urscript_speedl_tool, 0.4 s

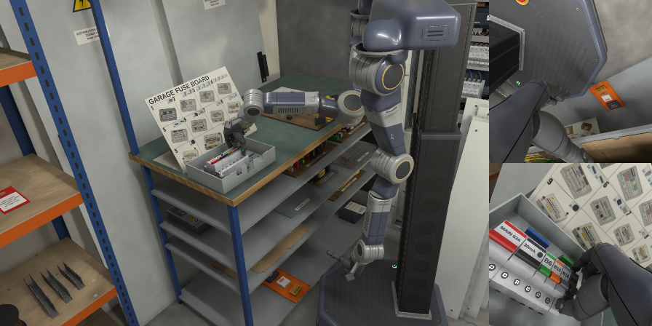R -97 686 1291, 7 99 8, -72 0 69, 26, tips 14 18 124, 15 73 125, 7 45 62, -10 42 56, -22 42 51. L 233 1103 1115, -59 37 72, -49 -87 5, 96, tips 15 12 123, 21 -106 124, 4 -106 125, -13 -107 122, -28 -104 102. Base. Camera 1616, -5 50 87, 99 10 0

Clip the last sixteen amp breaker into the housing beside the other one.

speedl(in_tool([0.003, -0.004, 0.039, -0.01, 0.00, 0.00]), a=5) # right
rq_move(227) # right
set_thumb([0.000, 0.000, 0.000]) # right
set_index([0.000, 0.000, 0.000]) # right
set_middle([0.000, 0.000, 0.000]) # right
set_ring([0.000, 0.000, 0.000]) # right
set_little([0.000, 0.000, 0.000]) # right
speedl(in_tool([-0.002, 0.000, -0.003, 0.00, 0.00, 0.00]), a=5) # left
rq_move(0) # left
set_thumb([0.000, 0.000, 0.000]) # left
set_index([0.000, 0.000, 0.000]) # left
set_middle([0.000, 0.000, 0.000]) # left
set_ring([0.000, 0.000, 0.000]) # left
set_little([0.000, 0.000, 0.000]) # left
set_base([0.000, 0.000, 0.000])
